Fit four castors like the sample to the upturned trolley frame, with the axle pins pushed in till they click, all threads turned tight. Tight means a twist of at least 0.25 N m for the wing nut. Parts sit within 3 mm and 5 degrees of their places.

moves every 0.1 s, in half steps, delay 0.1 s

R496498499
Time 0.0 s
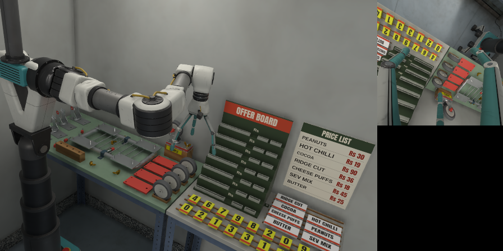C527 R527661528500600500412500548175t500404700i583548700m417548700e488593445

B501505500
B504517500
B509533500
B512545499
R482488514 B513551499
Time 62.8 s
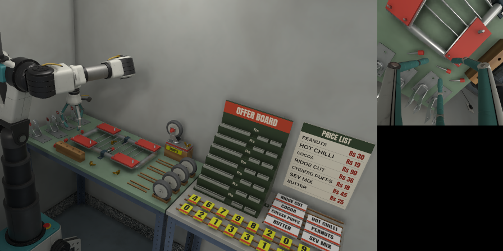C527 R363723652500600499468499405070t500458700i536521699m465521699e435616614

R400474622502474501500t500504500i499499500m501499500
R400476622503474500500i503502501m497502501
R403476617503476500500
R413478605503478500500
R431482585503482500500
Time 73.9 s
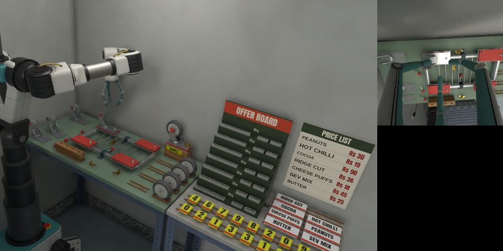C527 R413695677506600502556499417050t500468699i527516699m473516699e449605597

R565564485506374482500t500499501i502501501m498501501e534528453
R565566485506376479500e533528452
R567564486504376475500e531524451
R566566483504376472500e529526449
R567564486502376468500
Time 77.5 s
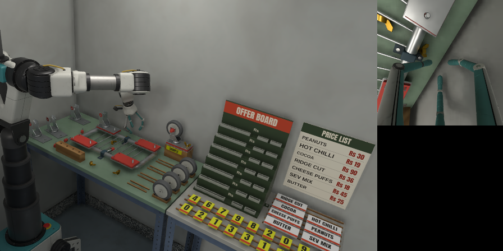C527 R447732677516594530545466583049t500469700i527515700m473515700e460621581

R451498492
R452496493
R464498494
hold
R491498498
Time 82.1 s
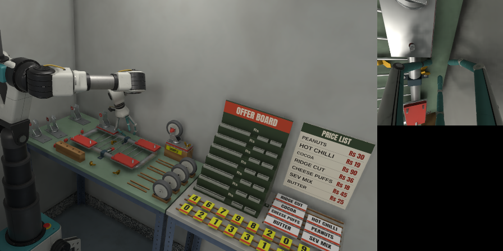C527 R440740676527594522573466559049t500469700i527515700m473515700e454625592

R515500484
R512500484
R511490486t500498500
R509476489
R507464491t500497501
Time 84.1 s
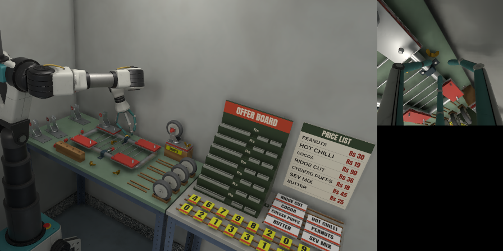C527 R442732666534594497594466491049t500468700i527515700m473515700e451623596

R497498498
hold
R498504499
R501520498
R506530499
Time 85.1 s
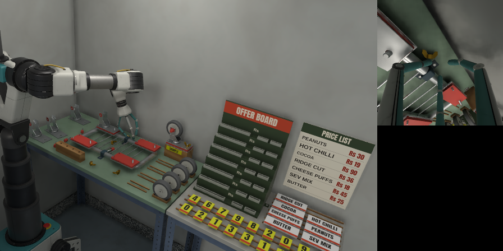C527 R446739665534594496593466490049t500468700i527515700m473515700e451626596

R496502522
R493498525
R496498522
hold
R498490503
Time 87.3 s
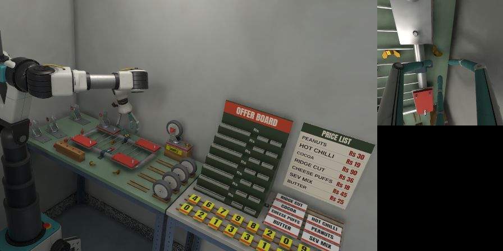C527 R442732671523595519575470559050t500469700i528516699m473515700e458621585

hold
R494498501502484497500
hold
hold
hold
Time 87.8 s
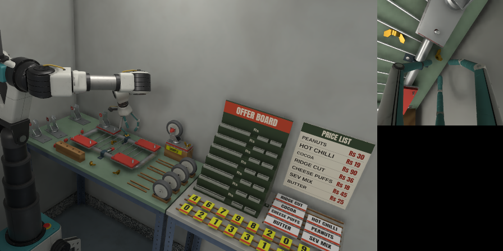C527 R440732672517594530545466582050t500469700i527516699m473515700e460620579

R497512500
R499526502
R501532508
R505528514
R505522517
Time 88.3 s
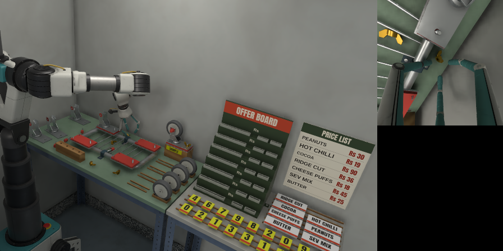C527 R441736673517594530545466582050t500469700i527516699m473515700e460622580

R504516518
R494510518
R486504517500500500500
R485500519
R491498521
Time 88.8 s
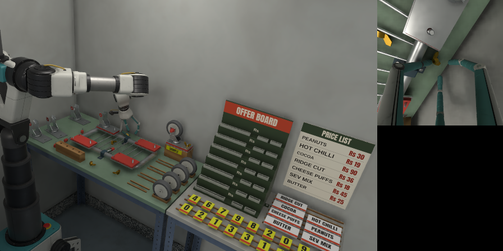C527 R441740677516594530545466582050t500469700i527516699m473515700e458625584

R496496525
R499496524
R498496519
R498494509
R497482500
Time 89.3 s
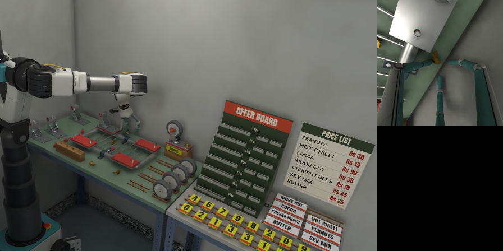C527 R440739682516594530545466582050t500469700i527516699m473515700e456626588

R498468496
R498458493
R497456495
R497468495
hold
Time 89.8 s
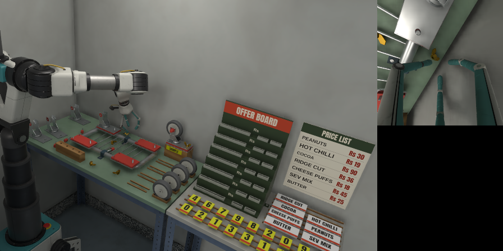C527 R440733681517594530545466582050t500469700i527516699m473515700e457623586

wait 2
R498498499
hold
R497498498500508503500t500505500i496498500m505497500
R494498498501520511500
R494498498502534517500t500506500i496498500m505497500e503508492
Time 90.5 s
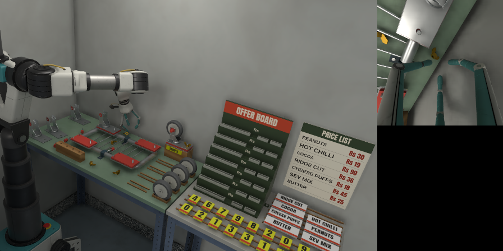C527 R440732681516594530546466582047t500470700i526515699m474515700e457622586

R494498498503540522500t500505500i496498500m505497500
R494498498503542522500t500505500i496498500m505497500
R492498497501542521500t500505500i496498500m505497500
R492500497501542521500t500505500i496498500m505497500
R492500497501544521500t500505500i496498500m505497500
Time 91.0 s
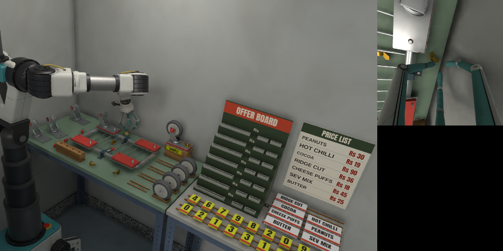C527 R439732680510596528571473565029t500479700i519511699m483510700e458624584

R494498498500544520500t500505500i496498500m505497500
R495498496498544522500t500505500i496498500m505497500
R494500495498542522500t500505500i496498500m505497500
R492500497498542522500t500505500i496498500m505497500
R494498498498542519500t500505500i497498501m505497500e501508496
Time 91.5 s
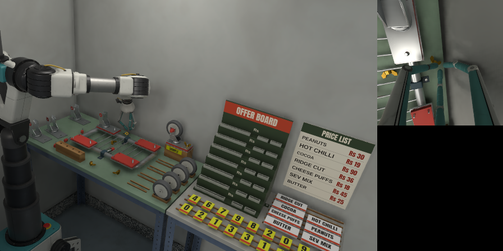C527 R437733679504597525591487539012t500488700i513508699m491505700e458627583

R494498498495544519500t500505500i497498501m505497500
R494500498495544519500t500505500i496498500
R491500498494544521500t500505500i495498500
R492500497494544521500i495498500
R492498497495544519500i498499499m503497498
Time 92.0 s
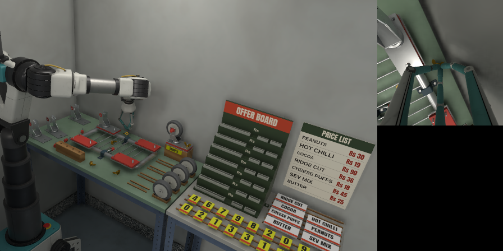C527 R436733679497597522600501508000t500494700i507504700m496503701e458628583

R494498498496536515500t500507497i494497497m507495497
hold
R496498499498508503500i493496498m508495497
R496498499499502502500
Rt500506498
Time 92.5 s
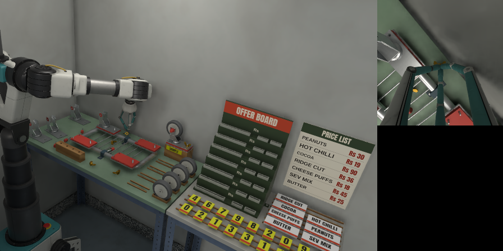C527 R435733679492598521598511486000t500496700i506504700m496504700e458630582

Ri494496497
Rm507495497
R496506499498504499500
R496514499498506499500t500505498
R496522499498506499500
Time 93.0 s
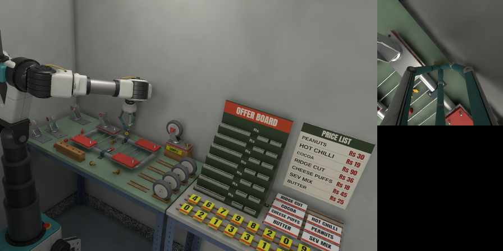C527 R435734679492598520598511484000t500496700i506504700m496504700e458630582

R497522498
R498518499
R500514497
R499508494497500498500
R500502490494500498500t500507497i491495496m509495496
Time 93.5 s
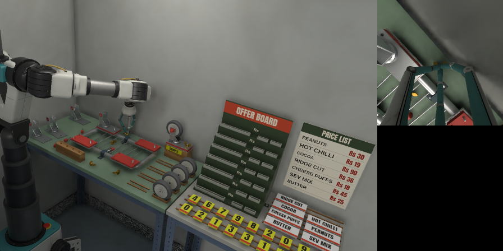C527 R435738679493598520598511482000t500496700i506503700m497503700e457632584

R503502487491500495500t500508497i490495496m510494496
R504504485491500495500m511494496
R501502486491500495500t500508497i490494496
R500502487492500497500m511493495
R500502490491500498500m510493495
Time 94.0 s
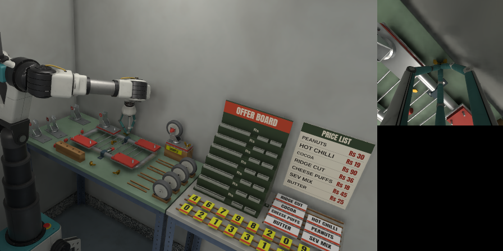C527 R436738676495599514598507482000t500496699i506503700m497503700e457632585

R500502490491500498500
R501502488t500509497
R501504488492500497500
R501506488492500497500
R500506490492500497500
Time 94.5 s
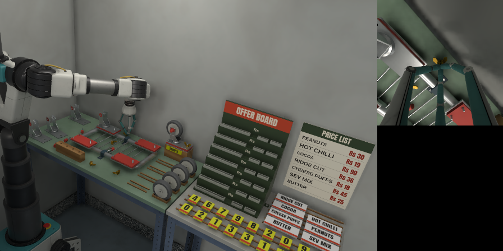C527 R437739674497599510598505481000t500496699i506503699m496503700e456631586

R499506492492500497500
R498502493494500498500
R497484495497496498500i491495497
R497470498498488499500t500508497m510493495e503482500
R497468500500472497500t500503499i496498498m505496497
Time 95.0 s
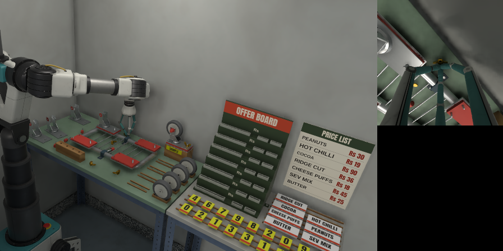C527 R437739672498600505598503482000t500496699i506503700m496504700e455631588

R498476503499454494500t500492499i504503499m495502498
R495486506501434493500t500486500i510506500m488505499
R494492508501420493500t500487500i510506500m488506500
R494494508499412492500
R494496508499408492500t500498500i502501500
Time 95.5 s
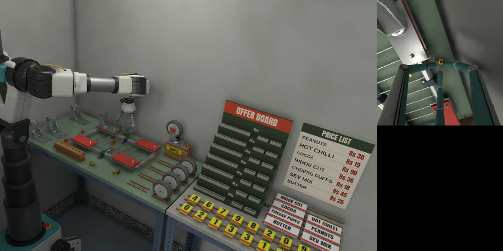C527 R437735673500600505597499523023t500482699i515509699m485509699e455628589

R492498507499406492500
R492498507499412492500
R493498505499438494500
R495498503500466497500
hold
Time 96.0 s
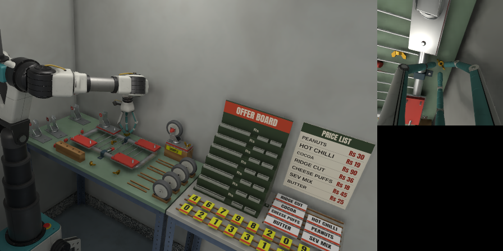C527 R436735675503600505567495574026t500481699i516510699m483510700e454628591

hold
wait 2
R497504500501498498500
R496512505
R496524505501496498500
R496528502
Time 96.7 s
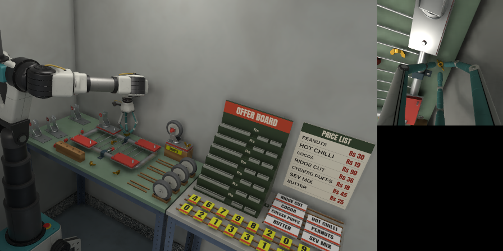C527 R436736675503600506564494576026t500481699i516510699m483510700e453629591

R498528499
R498522499
R498514499e496506505
hold
hold
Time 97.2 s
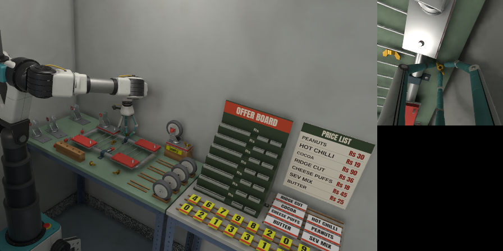C527 R436742675503600506564494577026t500481699i516510699m483510700e452632592

Rt500502500i498499500m502499500
Rt500504500i496498500m504497500
Ri496498500m504497500
Rt500504500i496498500m504498500
Rt500504500i496498500m505498500
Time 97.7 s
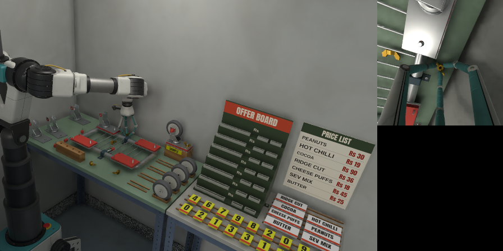C527 R436742676503600506564494577019t500484699i514508699m486508700e452631593

Rt500500501i501500500m505498500
Rt500502499i496497498m504498498
Rt500506497i490494496m508495496
Rt500508497i488494496m508495496
Rt500507498i490495497
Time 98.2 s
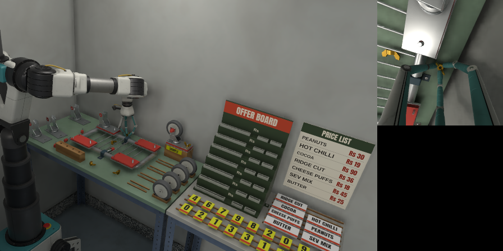C527 R436742676503600506564494577014t500486699i512507699m490506699e452631593

Ri491494497
hold
hold
R497472500
R494446498
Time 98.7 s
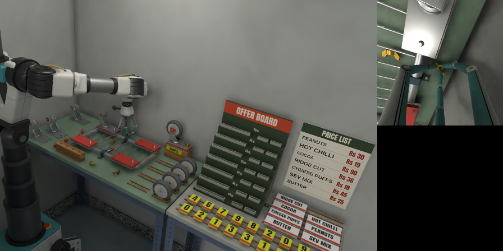C527 R436742676503600506564494577013t500487699i512507699m490506699e452631593

R478414493497500500500
R457402484496498502500t500507498i490493496m508495497
R429416477493496502500
R411442471492494504500t500508498m509495497
R417476473492494504500i489493496
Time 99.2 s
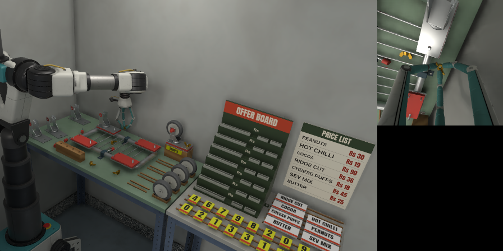C527 R430727674502600504563495578013t500486699i512507699m490506699e454623591

R438498479492496504500t500508497
R464508487m509494496
Ri489492495m510494496
Rt500508497i488492495
Rt500509497
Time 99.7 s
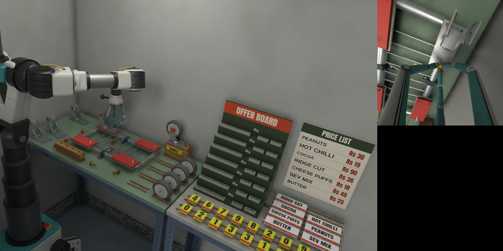C527 R418726669500600500561500579013t500487699i512507699m490506699e453623593

Ri488492495m510493496
hold
R497500500i487491495m511493495
R499504502t500510497
R499508502
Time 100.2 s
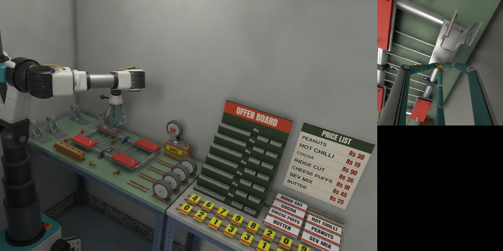C527 R418726669500600500561500579012t500487698i511507699m490505699e453623593

R497510500
R498512499
R497516498
R497514498
R496510499
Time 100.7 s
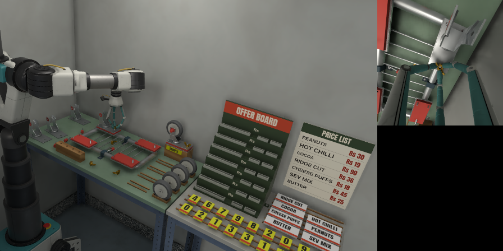C527 R419728670500600500561500579012t500487698i511507699m490505699e452624594

R497502500
hold
hold
R497500500501546498500
R498500499501592498500e500496500
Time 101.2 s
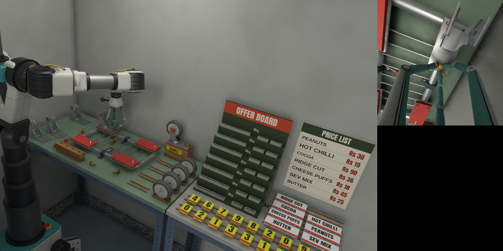C527 R418730670500600500561500579012t500487699i511507699m490505699e452625594

R497500498501628498500
R496498499500638500500
R496500499500640500500
R497500500500640500500
R497500500500642500500i488491495m510492496e501498498
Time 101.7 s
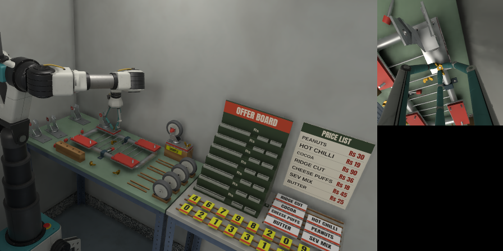C527 R418730669500600500599500510012t500487699i511506699m490505699e452624594

R497500500500642500500
R496500502500642500500
R496500502500642500500
R496500502501640498500
R497500500500640497500e499496502
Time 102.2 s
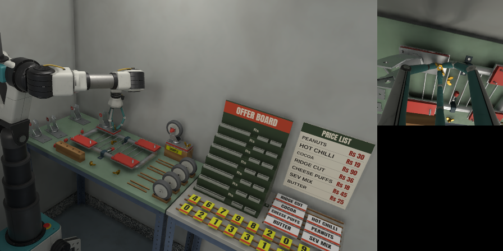C527 R418730669499600500560500420012t500487699i511506699m490505699e452624594

R497500500498640499500
R499500502500642500500
R499500502500642500500
R499500502501634498500t500507498i490494496m507493497
R499500502500596500500t500502499i496498499m502498499
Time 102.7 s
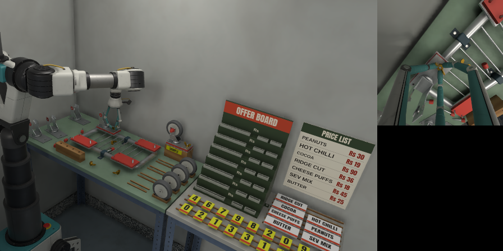C527 R418730669500600500462500407012t500487699i512506699m491506699e452623594

Rt500499500i501500500m499500500
R500500500500518500500t500499500i501500500m499500500
Rt500498500i501501500m498500500
R500498497t500497500i501501500m498501500
Rt500497500m498501500
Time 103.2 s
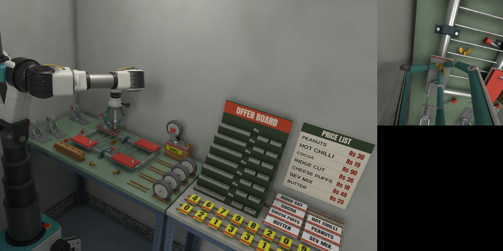C527 R418730670500600500427500431017t500485698i515508699m489507699e452624595

Rt500497500
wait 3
R497464498e504478495
R497428495500498500500t500497501i503502500m496503500
R489392479502486501500t500490501i508505500m490506500
R479386456502468504500t500483501i512508500m486508501
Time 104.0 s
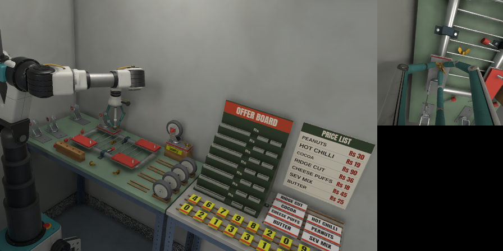C527 R418726670500600500428500431023t500480699i516509699m486508699e452620594

R475424437505434509500t500486500i513508500m486507500
R477476432509404512500t500494500
R490520444513380513500i504502500m496502500
R501534466517372514500e527532443
R515538484521368512500e521540450
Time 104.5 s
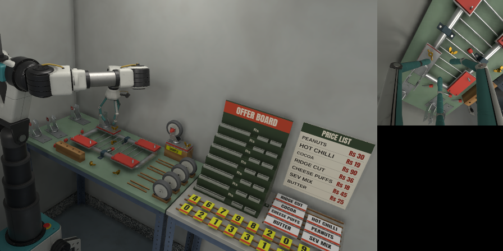C527 R414713659493600504470501405059t500464700i531518700m469518699e460616581

R521538496525368510500e517540455
R528538509529370508500
R534538521532374507500
R537532537529392505500
R540526549526416503500
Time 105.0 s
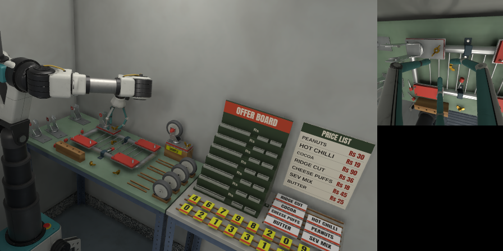C527 R418722659480598509559519422060t500464700i531518700m468518700e463624573

R540516556522438502500
R534514554516454502500
R523520538510472500500
R510528520
R501528506
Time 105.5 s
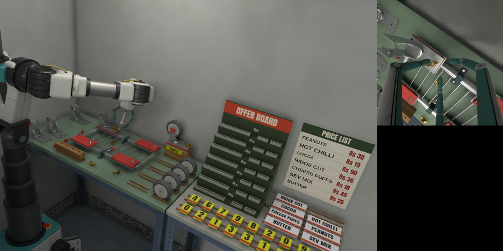C527 R426727669473596511587530460060t500464700i531518700m468518700e460632577

R501518498
R514508495
R524502488
R530500475
R524498463
